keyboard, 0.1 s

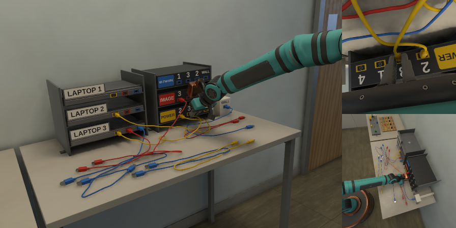R 87 405 1296, -40 66 64, -85 0 -53, 12. Camera 471, -1 30 96, 100 5 0

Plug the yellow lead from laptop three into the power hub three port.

> a2 f1 w2 x12
